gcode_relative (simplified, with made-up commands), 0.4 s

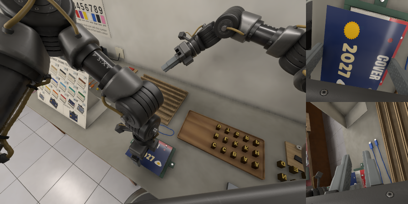R 595 -115 255, -10 80 -59, 57 -44 -70, 20. L 307 -1 85, 0 0 -100, 81 -59 0, 104. Base. Head -6 50. Camera 127 -8 584, 64 -7 -76, -11 -99 0

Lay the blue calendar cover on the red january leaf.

T2 G91 G1 X18.4 Y-11.0 Z-11.5 A-0.4 B-0.2 C0.5 S97.0
